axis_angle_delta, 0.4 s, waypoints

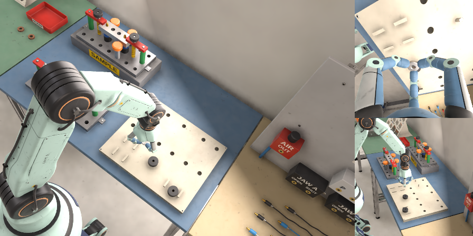R 372 -126 80, 0 -1 -100, 64 -77 0, 19, tips 0 -19 132, 15 8 132, -14 8 132. Base. Camera -61 -377 1149, 48 18 -86, 57 -81 16

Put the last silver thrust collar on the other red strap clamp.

position: 0.2 14.2 3.1; rotation: 0.31 0.05 -0.95 4.4; gripper: 0.4; thumb: 0.0 0.3 -0.1; index: -0.3 -0.2 -0.2; middle: 0.3 -0.2 -0.2
base: 0.0 0.0 0.0
